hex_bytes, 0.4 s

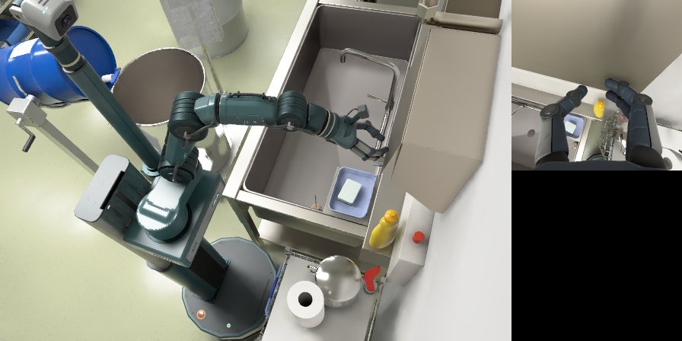R 158 793 459, 84 53 -13, -9 -10 -99, 23, tips 0 -20 122, 10 17 123, -10 19 123. Camera 1366, -14 88 46, 99 16 0

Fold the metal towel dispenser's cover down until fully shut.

84882F8BB800800800C4C800800800800800800800800800
